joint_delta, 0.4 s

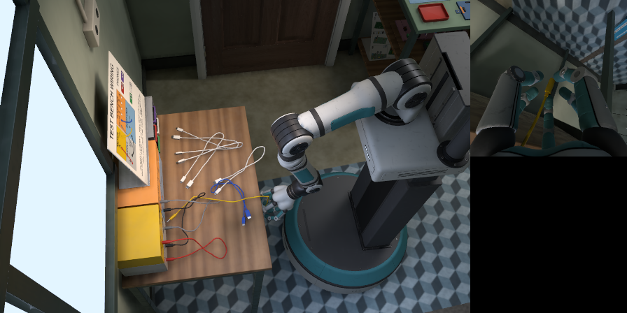R joints -15 95 108 9 -63 -62, 441 67 668, 65 3 -76, 25 94 25, 39, tips 0 -28 147, 26 -8 146, 16 22 146, -16 22 147, -26 -8 147. Torso joints 849. Base. Camera 628 781 2360, -5 -49 -87, -99 11 0

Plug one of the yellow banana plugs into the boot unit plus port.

R500500500500500500489t500506500i496501500m496495500r504495500l506501500 B500500500
